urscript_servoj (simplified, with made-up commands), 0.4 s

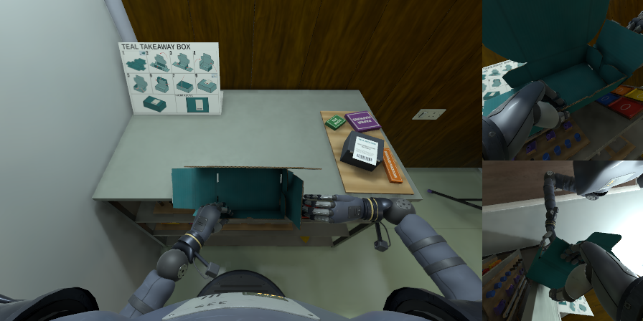R joints -17 44 -2 102 -53 72 41, 359 -208 873, 49 68 -55, -44 74 51, 70, tips 15 4 124, 21 89 125, 4 89 125, -13 90 121, -27 90 109. L joints -30 16 -23 118 20 -11 1, 356 41 810, 41 -49 -77, -82 17 -55, 0, tips 15 -40 124, 21 -52 125, 4 -52 125, -12 -50 121, -27 -49 109. Torso joints 736. Base. Head 0 54. Camera 122 0 1438, 59 0 -81, 0 -100 0
right: servoj([-0.2986, 0.7678, -0.0308, 1.7772, -0.9282, 1.2574, 0.7080])
right: rq_move(69)
right: set_thumb([0.015, 0.004, 0.124])
right: set_index([0.021, 0.089, 0.125])
right: set_middle([0.004, 0.089, 0.125])
right: set_ring([-0.013, 0.090, 0.121])
right: set_little([-0.027, 0.090, 0.109])
left: servoj([-0.5282, 0.2760, -0.3974, 2.0516, 0.3481, -0.1901, 0.0209])
left: rq_move(255)
left: set_thumb([0.015, -0.040, 0.124])
left: set_index([0.021, -0.052, 0.125])
left: set_middle([0.004, -0.052, 0.125])
left: set_ring([-0.012, -0.050, 0.121])
left: set_little([-0.027, -0.049, 0.109])
set_torso([0.736])
set_base([0.000, 0.000, 0.0000])
set_head([0.0000, 0.9430])

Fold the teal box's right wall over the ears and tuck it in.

right: servoj([-0.3340, 0.7699, -0.0337, 1.8626, -0.9523, 1.1936, 0.7436])
right: rq_move(68)
right: set_index([0.021, 0.090, 0.125])
right: set_middle([0.004, 0.090, 0.125])
right: set_ring([-0.013, 0.089, 0.122])
right: set_little([-0.027, 0.092, 0.108])
left: servoj([-0.5253, 0.2714, -0.3964, 2.0472, 0.3467, -0.1937, 0.0207])
left: set_thumb([0.020, -0.079, 0.101])
left: set_index([0.020, -0.034, 0.116])
left: set_middle([0.004, -0.043, 0.121])
left: set_ring([-0.011, -0.045, 0.118])
left: set_little([-0.027, -0.048, 0.108])
set_base([0.000, 0.000, -0.0001])
